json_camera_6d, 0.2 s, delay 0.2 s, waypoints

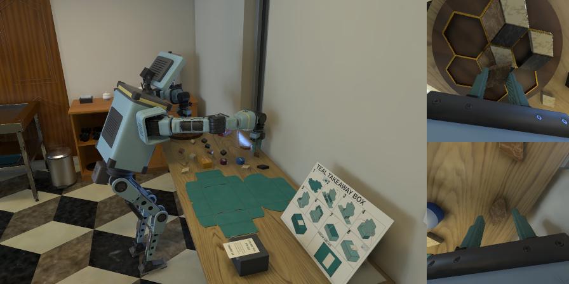R 272 43 1983, -1 92 40, 60 -31 73, 52. L -212 -129 2311, -1 91 41, 72 29 -63, 35. Base. Camera 880, 0 -92 -40
{"right": {"position": [0.272, 0.043, 1.983], "rotation": [-0.796, -0.248, 0.551, 0.605, -0.315, 0.732], "gripper": 0.052}, "left": {"position": [-0.212, -0.129, 2.311], "rotation": [0.691, -0.288, 0.663, 0.723, 0.287, -0.629], "gripper": 0.035}, "base": [0.000, 0.000, 0.000]}

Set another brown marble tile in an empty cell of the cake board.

{"right": {"position": [0.271, 0.042, 1.983], "rotation": [-0.796, -0.248, 0.552, 0.605, -0.315, 0.732], "gripper": 0.052}, "left": {"position": [-0.222, -0.142, 2.341], "rotation": [0.562, -0.330, 0.758, 0.827, 0.235, -0.511], "gripper": 0.025}, "base": [0.000, 0.000, -0.001]}
